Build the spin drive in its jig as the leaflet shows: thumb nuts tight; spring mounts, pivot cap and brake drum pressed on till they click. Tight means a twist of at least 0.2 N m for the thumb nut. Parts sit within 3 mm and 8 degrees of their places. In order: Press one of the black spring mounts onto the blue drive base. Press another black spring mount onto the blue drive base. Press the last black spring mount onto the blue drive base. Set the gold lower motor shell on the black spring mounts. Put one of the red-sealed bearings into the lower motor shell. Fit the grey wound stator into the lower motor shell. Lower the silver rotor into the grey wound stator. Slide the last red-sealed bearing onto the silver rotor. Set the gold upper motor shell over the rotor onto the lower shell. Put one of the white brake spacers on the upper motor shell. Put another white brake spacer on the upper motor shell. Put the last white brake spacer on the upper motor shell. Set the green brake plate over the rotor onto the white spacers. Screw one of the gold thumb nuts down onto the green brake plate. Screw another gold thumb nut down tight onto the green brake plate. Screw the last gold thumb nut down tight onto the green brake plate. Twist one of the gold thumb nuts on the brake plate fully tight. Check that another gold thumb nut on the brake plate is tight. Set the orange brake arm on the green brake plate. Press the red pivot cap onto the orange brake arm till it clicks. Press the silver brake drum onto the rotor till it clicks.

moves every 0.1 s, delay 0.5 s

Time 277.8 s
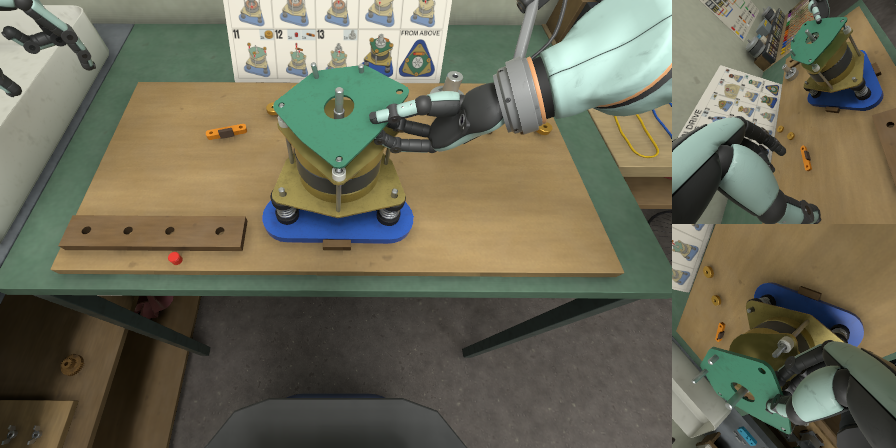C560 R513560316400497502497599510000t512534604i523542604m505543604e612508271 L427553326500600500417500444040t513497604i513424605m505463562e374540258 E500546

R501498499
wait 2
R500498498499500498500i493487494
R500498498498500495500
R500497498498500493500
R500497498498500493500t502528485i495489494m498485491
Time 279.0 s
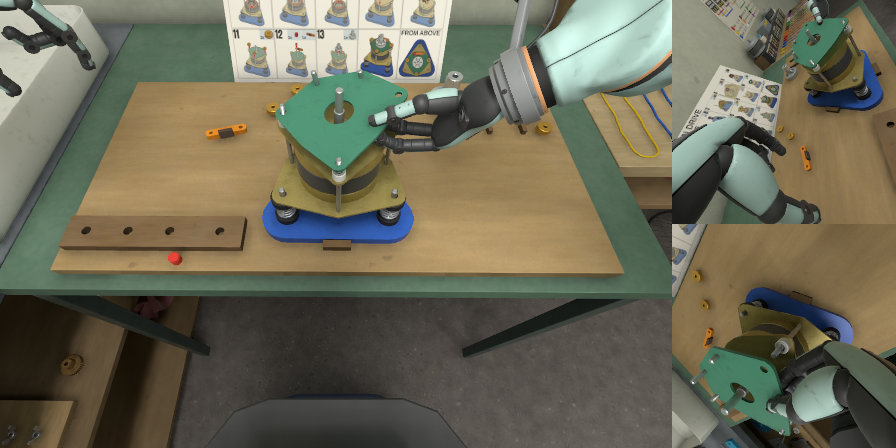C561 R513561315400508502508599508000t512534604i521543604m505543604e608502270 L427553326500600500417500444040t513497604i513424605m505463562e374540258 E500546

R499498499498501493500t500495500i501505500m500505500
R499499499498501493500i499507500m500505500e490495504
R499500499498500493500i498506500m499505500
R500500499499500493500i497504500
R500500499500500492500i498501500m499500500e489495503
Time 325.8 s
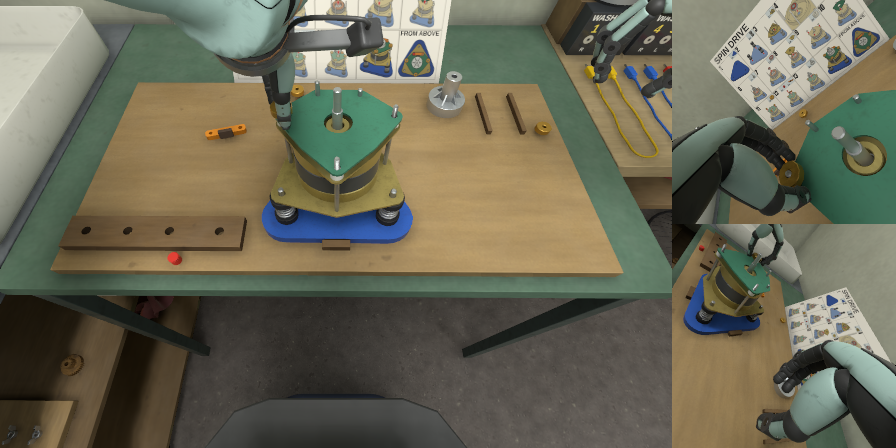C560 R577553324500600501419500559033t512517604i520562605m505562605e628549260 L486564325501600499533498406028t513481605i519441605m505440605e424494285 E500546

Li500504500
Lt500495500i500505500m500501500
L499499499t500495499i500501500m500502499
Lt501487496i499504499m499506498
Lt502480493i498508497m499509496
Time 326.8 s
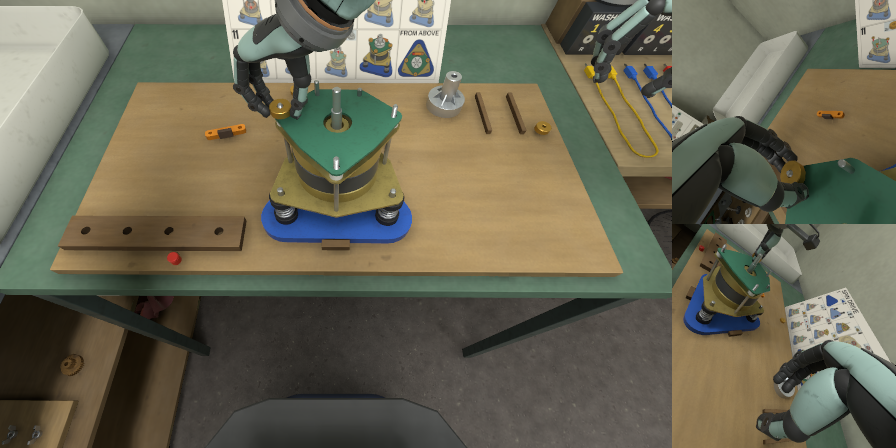C560 R577553324500600501419500559033t512517604i520562605m505562605e628549260 L485563325500600499596499473020t513477605i520444606m505444605e455485278 E500546

L499499500501538500500
L499499500500541500500
L499499500500540499500t501484495i498507498m500507497
L499498500500532499500t500495498i499502499m500503499
L499498499500523500500t500501500i500499500m500499500
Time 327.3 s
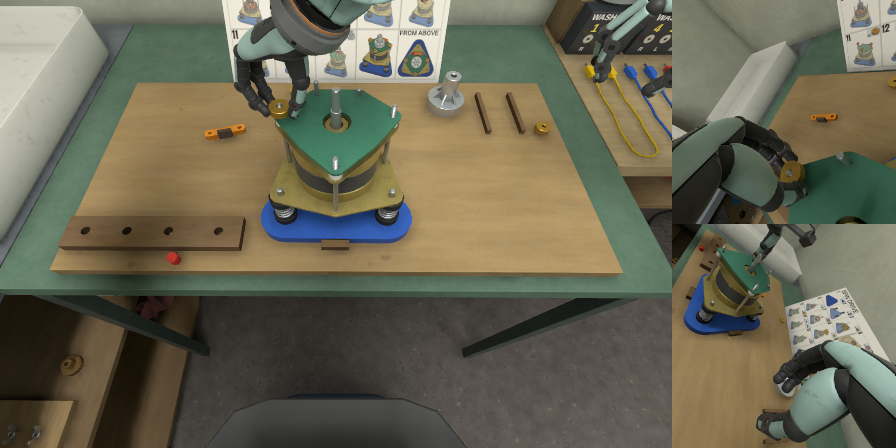C560 R577553324500600501419500559033t512517604i520562605m505562605e628549260 L485563325500600499592500460018t513476604i521445605m505445605e452485278 E500546

L500498499500512500500i501498500m500498500
Lt500501500i501498500m500497500
Lt500501500i500497500m500497500
Lt500502500m500497500
L498499499500499500500i500498500
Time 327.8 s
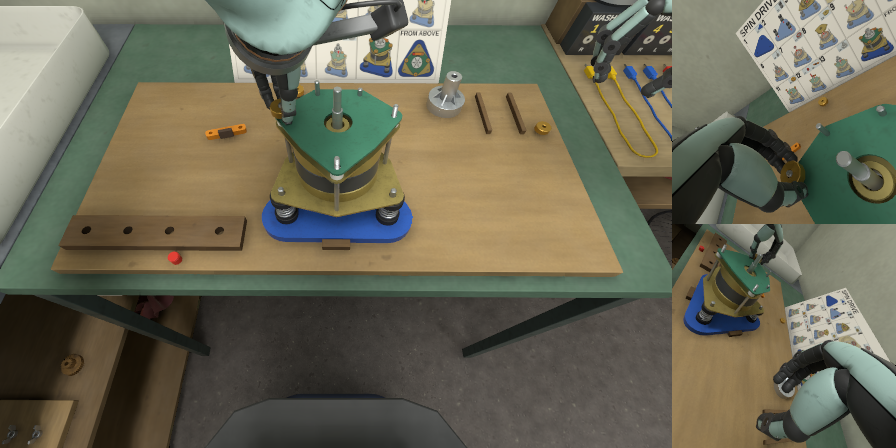C560 R577553324500600501419500559033t512517604i520562605m505562605e628549260 L486563326500600500543500410019t513477605i520445605m505446605e432488281 E500546

L498499499500492499500t500502500m500498500
L499499499500485499500t499496500i499503500m500503500
L499499499500489500500t499494500i499505500m500505500
hold
Lt500500499i500505500m500505500
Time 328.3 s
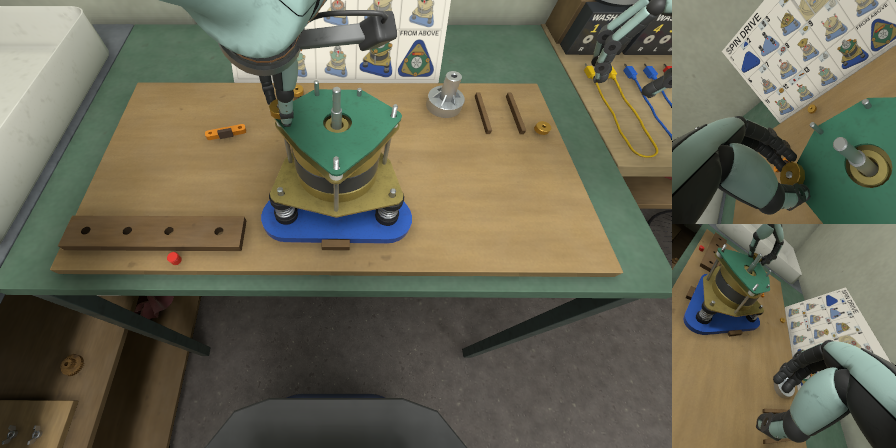C560 R577553324500600501419500559033t512517604i520562605m505562605e628549260 L486563325500600500534500406025t513479605i521442605m505442605e428489281 E500546

Lt501493498i500503499m500503499
Lt502481494i499508498m500508497
Lt503470488i498512495m500512494
L499498499t504468486i498513495m499513493
L498498500500504500500t504469487i498514495
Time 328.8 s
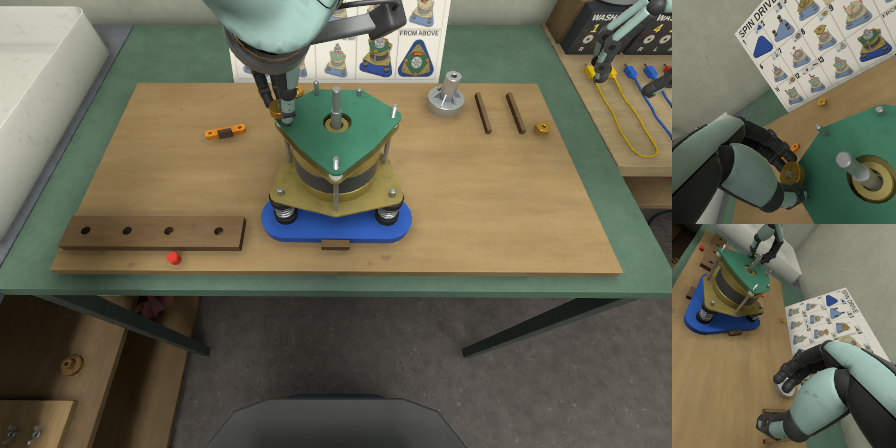C560 R577553324500600501419500559033t512517604i520562605m505562605e628549260 L485563326500600500547500412021t512478605i520444605m505444606e432487281 E500546

L498498500500524500500
L497498499500546499500
L496498500500556499500
L496499501500558499500
L497499501501559499500
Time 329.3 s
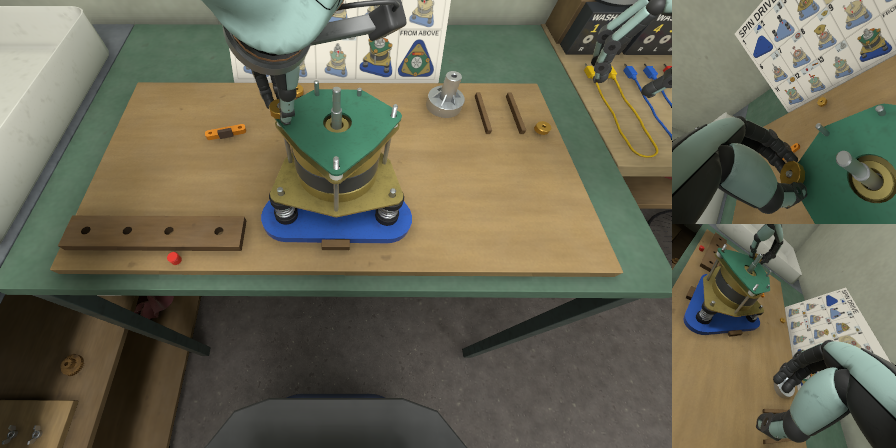C560 R577553324500600501419500559033t512517604i520562605m505562605e628549260 L485563325500600500547500412018t512476604i520446605m505446605e432487281 E500546

L498498501501554499500t500477491i498511496m501509496
L498498502501534499500t499492498i499504499m500503499
Lt499501500i500501500m500499500
Lt498502500i500499500m499498500
Lt497502500i500499500m500498500
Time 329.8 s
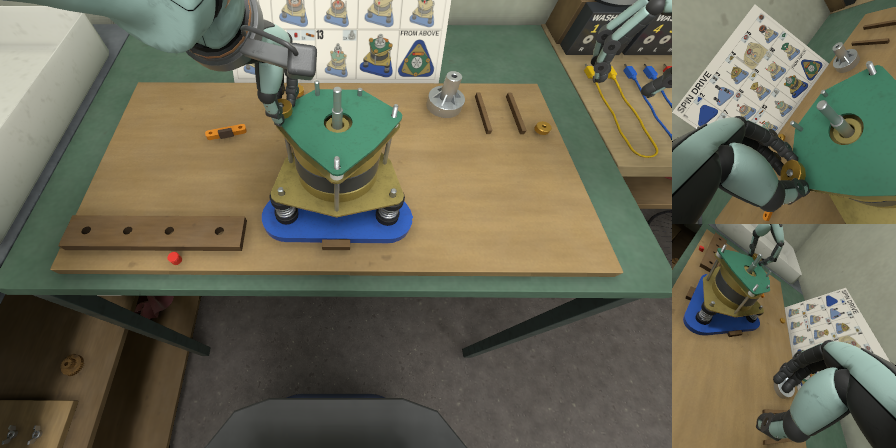C560 R577553324500600501419500559033t512517604i520562605m505562605e628549260 L485564326500600498469498405017t516476604i521446605m504447604e408502282 E500546

Lt498502500i500498500m500497500
Lt498504500i500496500m500496501
Lt497504500i499496500m501496501
Lt497502500i499498500
Lm501498500
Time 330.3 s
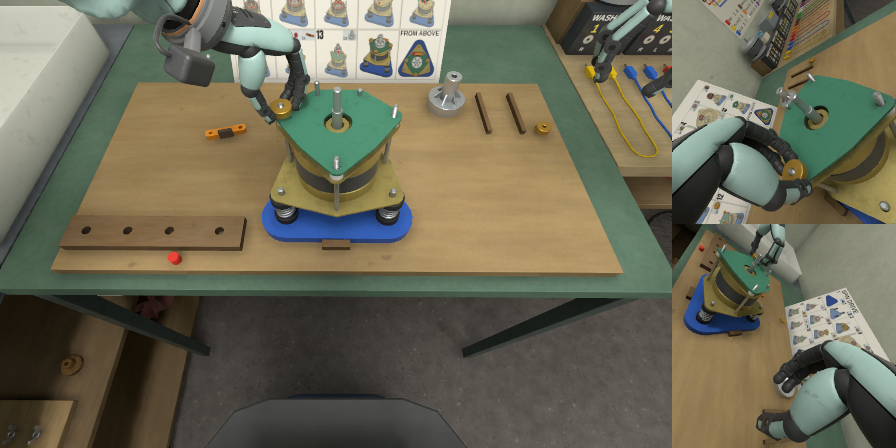C560 R577553324500600501419500559033t512517604i520562605m505562605e628549260 L485563326500600500426500433020t517478605i521444605m504446604e400511282 E500546

L500498498
L501498498
L501499497t500496500i500503500m501502500
Lt500493500i500505500m500504501
Li500505500
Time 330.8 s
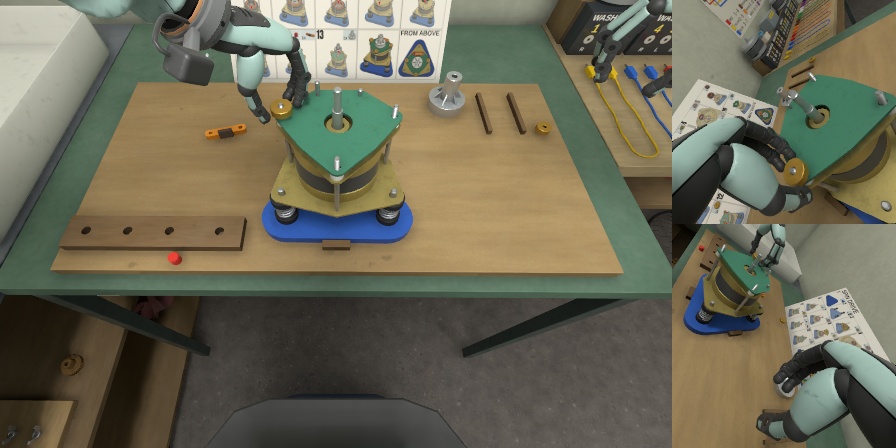C560 R577553324500600501419500559033t512517604i520562605m505562605e628549259 L485563326500600499426500433029t514482605i520439605m504441605e400511282 E500546

Lt500497500i500506500m500505500
Lt500500499i500504500m500506500
Lt500498499i500502499m500502499
Lt501485496i499506498m500505498
Lt502474491i498510496m500509495
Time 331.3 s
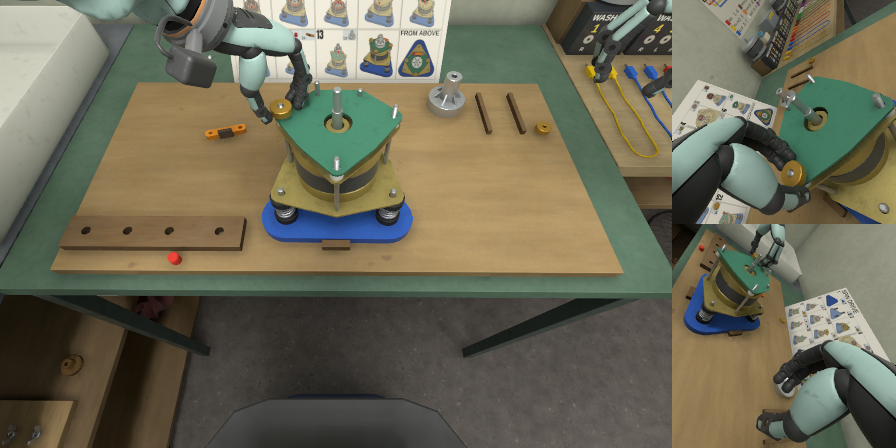C560 R577553324500600501419500559033t512517604i520562605m505562605e628549259 L485563326500600499426500433025t513479605i520442605m505442605e400511282 E500546

L499498498500505500500i498511497
L499498499500525500500t502477492
L499499500500546500500m499510496
L500499501500556500500t502475490i498513495m499511495
L500499501500558500500t501473489i498515495m499512495
L501499500500558499500t500470487i497517494m500513494
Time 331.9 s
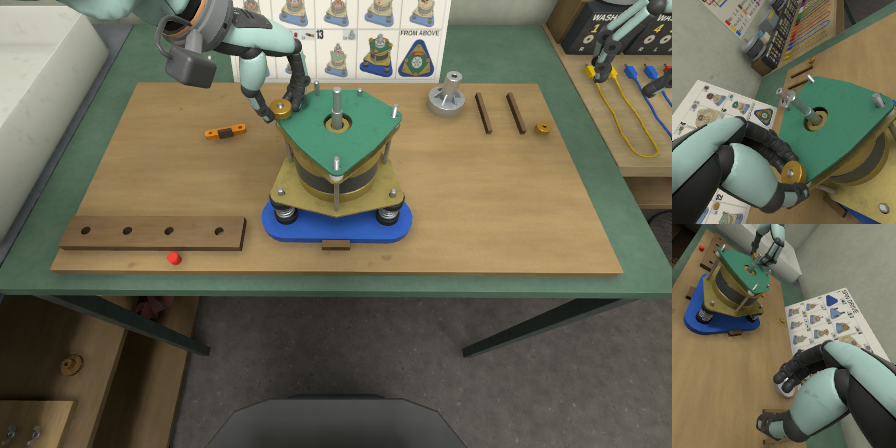C560 R577553324500600501419500559033t512517604i520562605m505562605e628549259 L485563326500600499426500433019t513477604i520445605m505446605e400511282 E500546

L502498499500555499500t500478492i498514496m500509496
L501498498500534500500t500493498i499505499m500502499e528514517
L500498498500512500500t500501500i501500500m500498501
Lt500502500i500499500m500496501
Lt500502500i500499500m500496501
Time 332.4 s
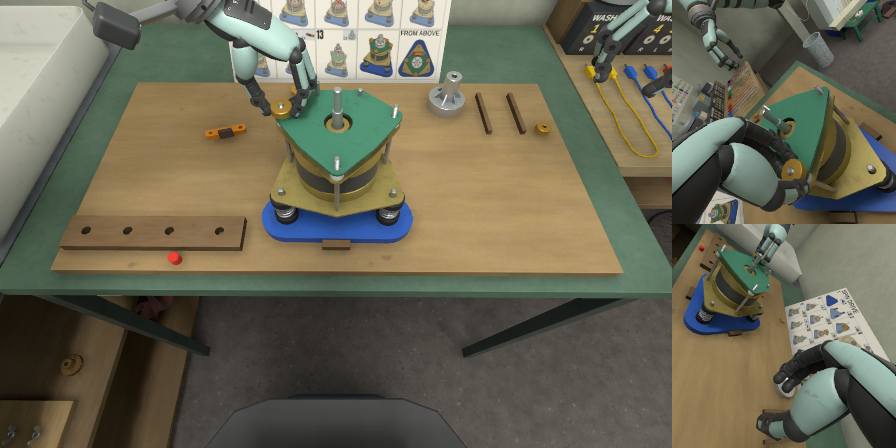C560 R577553324500600501419500559033t512517604i520562605m505562605e628549259 L485563326499600500400499507017t515475604i521444606m504447605e403524289 E500546

L499499498t500502500i500498500m500496500
Lt500503500i500497500m500496500
Lt500503500
Lt499502500
Lt498501500m501498500
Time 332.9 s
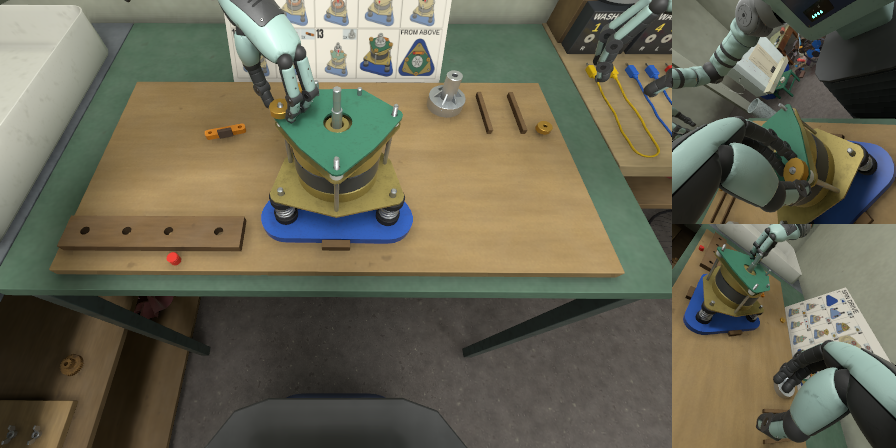C561 R577553323500600501419500559033t512517604i520562605m505562605e628549259 L486563326501600499417501556020t516478605i521442606m504447605e413530296 E500546

Li499501500
Lt498500500i499501499
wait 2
Lt499500500
L499499499501498500500
L498498498501489501500
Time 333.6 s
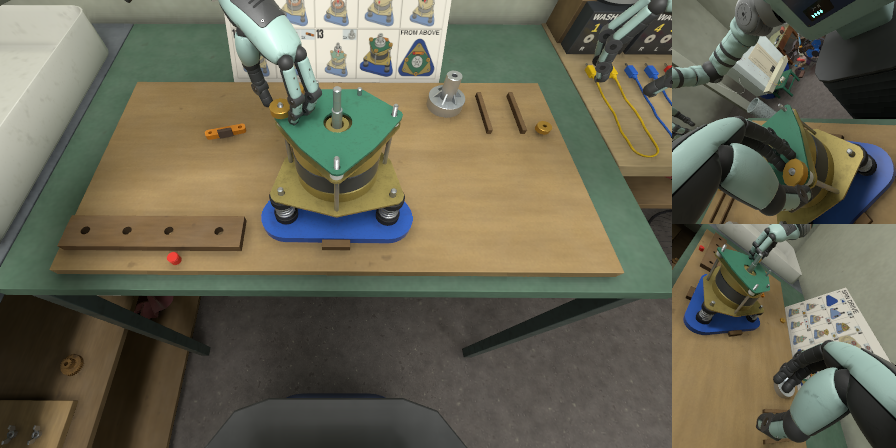C561 R577553323500600501419500559033t512517604i520562605m505562605e628549259 L486563326501600499417501556029t514481605i520439606m505440605e413530296 E500546

L497498497501478501500
L497498497501464500500
L498498498500454499500
L499498499500450499500e478479480
L499498499501449499500
L500498498501449499500
L500499498500449499500
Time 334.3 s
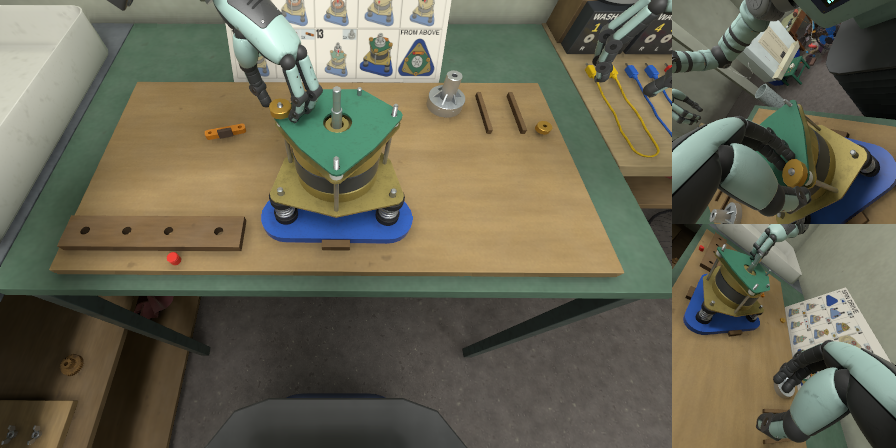C561 R577553323500600501419500559033t512517604i520562605m505562605e628549259 L486563326499600500409499541029t513481605i520440605m505440605e408529294 E500546

L500498499500448499500
L500498499501448500500
L500498499501448500500
L500498500501448500500
L499498500501448501500
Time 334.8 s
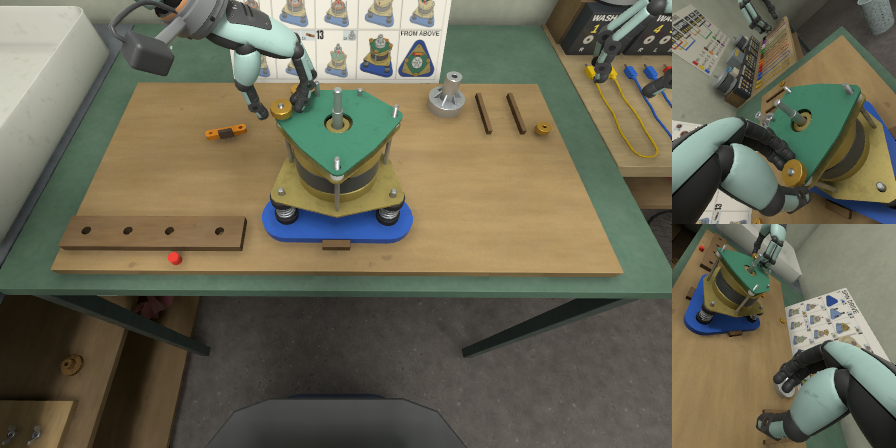C560 R577553324500600501419500559033t512517604i520562605m505562605e628549260 L485563326499600500413499451029t513481605i520440605m505440605e399517284 E500546

L499498499501450501500
L499498499501459501500
L499497499501471502500
L498497499501484501500
L498498499t500497500i500502500m500503500
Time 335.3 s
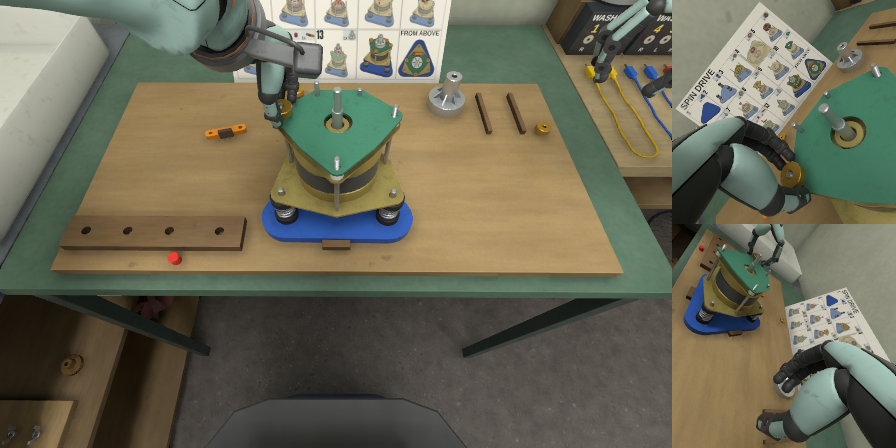C560 R577553324500600501419500559033t512517604i520562605m505562605e628549260 L486563326501600499493499400029t513481605i520440605m505440605e413501284 E500546

Lt500494500i500504500m500505500
Lm500505500
Lt500500499i500504500m500505500
Lt500501499i500504500m500505500
Lm501500500
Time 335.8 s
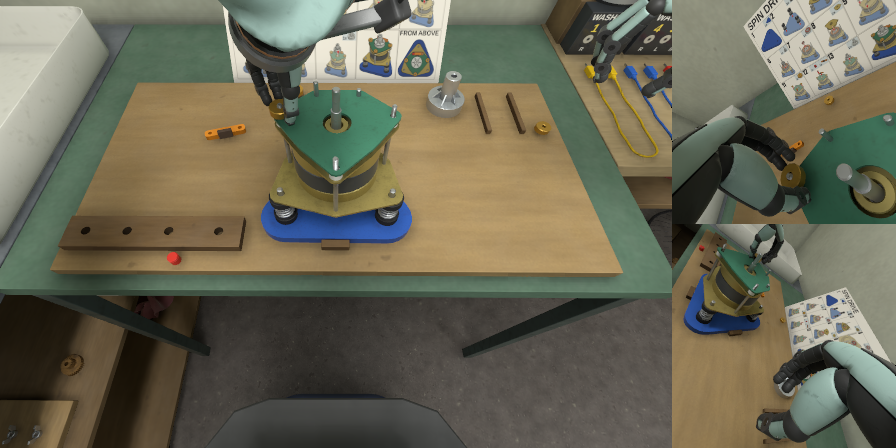C560 R577553324500600501419500559033t512517604i520562605m505562605e627549260 L485563326500600501555500417029t513481605i520440605m505440605e432490283 E500546

Li500504500m500499499
Lt500493499i500501499m500504498
Lt501481496i499506498m499510497
Lt502481495i499507498m500510497
L499499499500504500500t502480494i499508497m500510496
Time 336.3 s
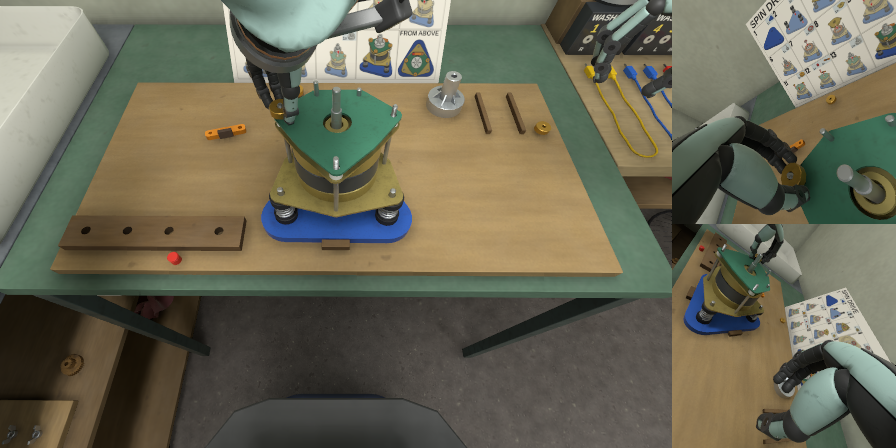C560 R577553324500600501419500559033t512517604i520562605m505562605e628549260 L485563326500600501556501417022t513480604i520445605m505446606e433489283 E500546

L498499499499524500500t502480493i499509497m500511495
L497499499499546500500m499511495
L497499499500556500500
L497499500500558500500t498478493i498510497m499510496e444538498
L498499500500558500500t495476491i498512496m500510495
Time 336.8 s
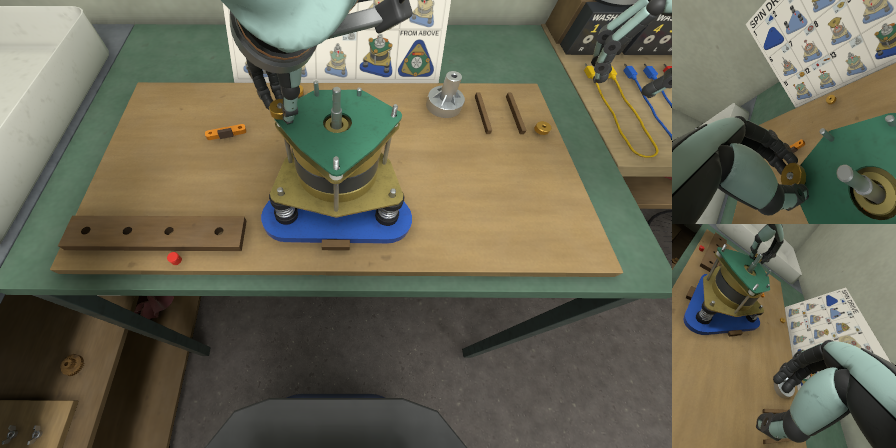C560 R577553324500600501419500559033t512517604i520562605m505562605e628549260 L485563326500600501555501416019t513478604i520447605m505447605e433489283 E500546

L499498500500554500500t497481494i498510497m500507497
L499498501501534499500t497494498i500504499m500502499
L499498500501512498500t498501500i501500500m500499500
Lt496502500i501499500m500497500
Lt496503500i500499499m500496500
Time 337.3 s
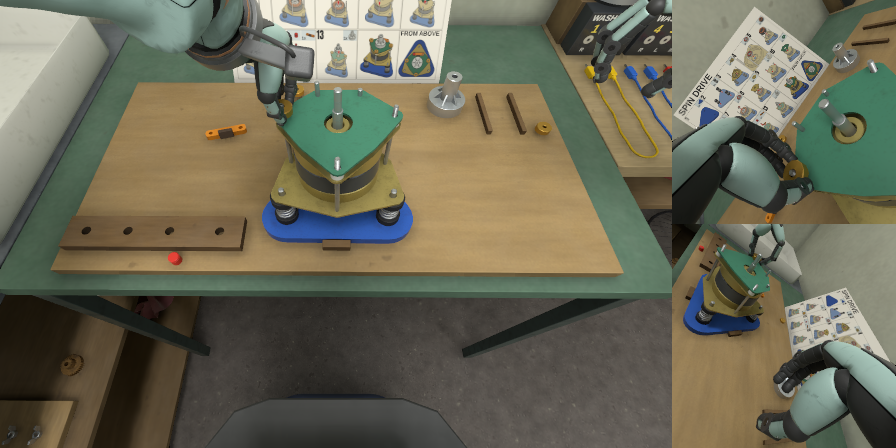C560 R577553324500600501419500559033t512517604i520562605m505562605e628549260 L485563326499600500468499405016t520477604i520446605m504450604e409503284 E500546

Lt497502500i500498499m500496500
Lt498503500i500497500m500496500
Lt499502500
Lt498501500m500496500
L499499499t496500500m501496501
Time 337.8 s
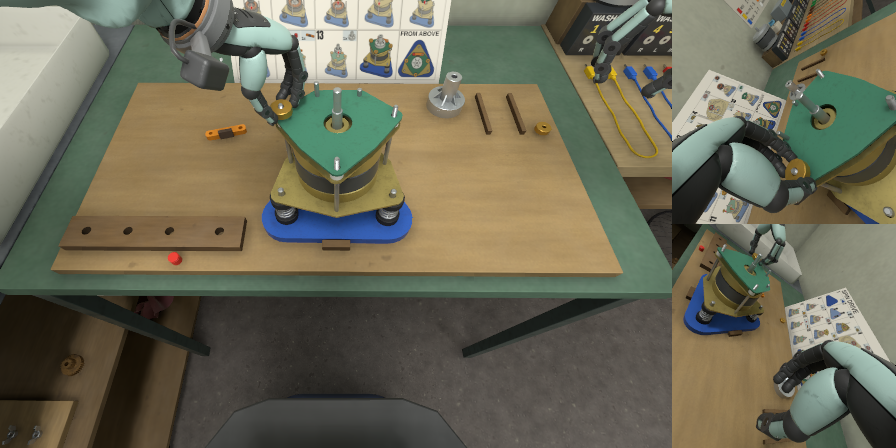C560 R577553324500600501419500559033t512517604i520562605m505562605e628549260 L485563327500600501433501426020t521479604i520443605m504449604e400512282 E500546

Lt495500501
Lm501498501
Lt497500500
L499497499t498500500m500499500
L499492499
L498487498500501500500
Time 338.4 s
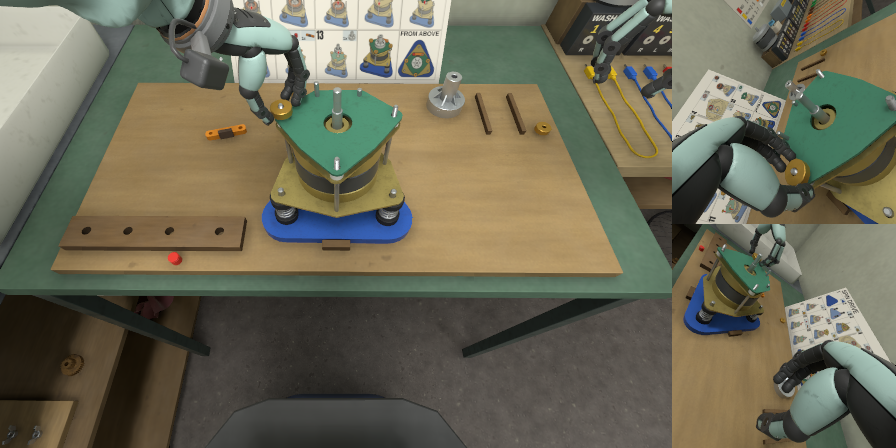C560 R577553324500600501419500559033t512517604i520562605m505562605e628549260 L485563327500600501433501426028t517482604i520441605m505442605e400512282 E500546

L491483498
L481482498500502500500
L467487498500504500500
L456493499499505500500
L451495499500505500500
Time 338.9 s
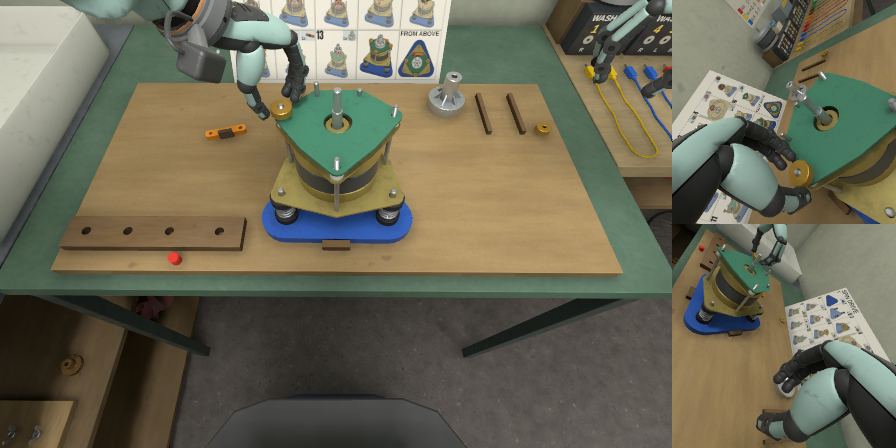C560 R577553324500600501419500559033t512517604i520562605m505562605e628549259 L485561327500600501433501426029t513482604i520441605m505440605e399512282 E500546

L451496498500506501500
L452496498500506501500
L452496498499505501500
L451496499499505500500
L452497499500506500500
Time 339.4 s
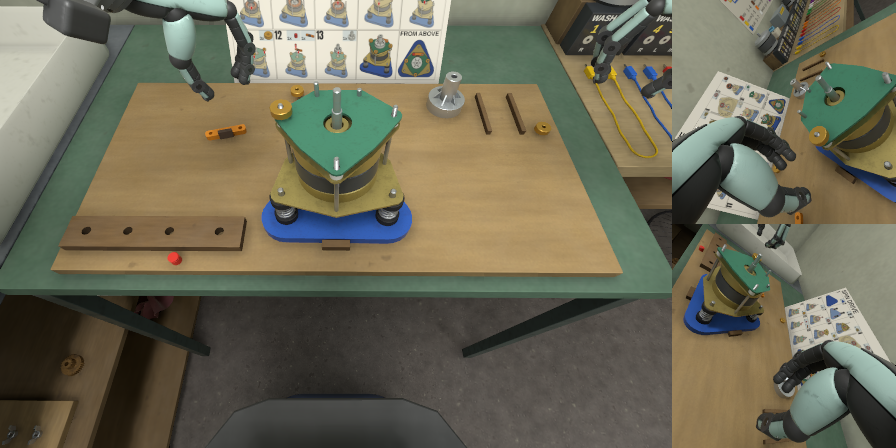C560 R577553324500600501419500559033t512517604i520562605m505562605e628549260 L469555326500600501428501431029t513482604i520441605m505440605e390513273 E500546

L457497499500505501500
L464497498500504501500
L474498499499503501500
L483498499
L492498499500501500500
